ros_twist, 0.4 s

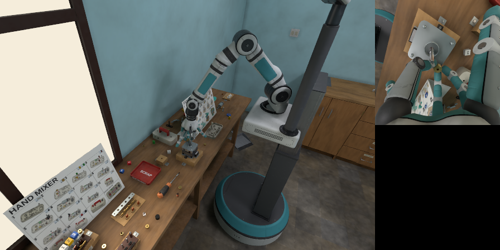R 459 303 121, 2 14 -99, 92 -39 -4, 17, tips 0 -16 148, 109 -36 132, 11 13 148, -9 14 148, -109 -35 133. Base. Camera -25 1137 958, 41 -69 -60, -86 -52 2

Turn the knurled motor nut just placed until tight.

twist: {linear: {x: 0.001, y: 0.000, z: 0.000}, angular: {x: 0.00, y: 0.00, z: -0.01}}
gripper: {position: 0.030}
thumb: {thumb_x: 0.000, thumb_y: -0.022, thumb_z: -0.002}
index: {index_x: 0.003, index_y: -0.001, index_z: -0.004}
middle: {middle_x: 0.011, middle_y: 0.017, middle_z: -0.002}
ring: {ring_x: -0.011, ring_y: 0.014, ring_z: -0.003}
little: {little_x: -0.003, little_y: -0.002, little_z: -0.004}
cmd_vel: {linear: {x: 0.000, y: 0.000}, angular: {z: 0.000}}
